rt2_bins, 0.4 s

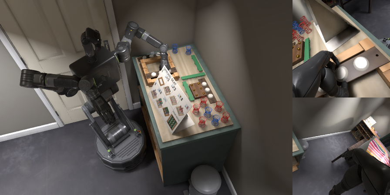R 398 -174 463, 0 0 -100, 100 0 0, 96, tips 15 -12 123, 21 106 124, 4 106 125, -13 107 122, -28 104 102. L 100 509 60, -23 -11 -97, -88 46 15, 33, tips 15 -14 111, 15 -78 111, 6 -45 62, -10 -43 56, -22 -42 51. Base. Camera 1188 -463 1607, -50 36 -79, 66 75 -8

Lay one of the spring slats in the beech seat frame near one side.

0 128 128 128 128 128 128 0 128 128 128 128 128 128 128 128 128 128 128 128 128 128 128 129 129 137 128 128 129 158 128 130 131 128 125 132 128 128 128 128 128 128 128 128 128 128 128 128
